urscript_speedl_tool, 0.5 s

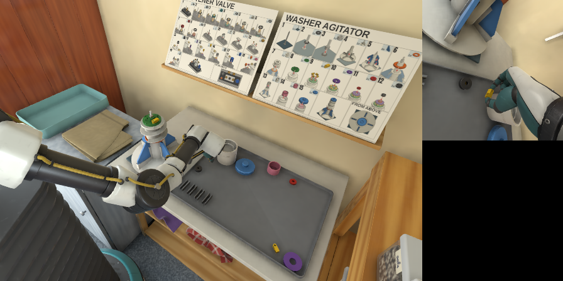R 19 759 703, 27 95 15, -47 0 88, 12, tips 15 28 124, 15 66 125, 7 44 64, -10 41 57, -21 41 52. Base. Camera 820, 2 68 73, 100 -3 0

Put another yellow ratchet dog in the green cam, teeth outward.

speedl(in_tool([0.040, 0.013, -0.104, 0.12, 0.01, 0.30]), a=5)
rq_move(255)
set_thumb([0.000, 0.000, 0.000])
set_index([0.000, 0.000, 0.000])
set_middle([0.000, 0.002, -0.001])
set_ring([-0.002, 0.002, -0.002])
set_little([0.000, 0.000, 0.000])
set_base([0.000, 0.000, 0.000])
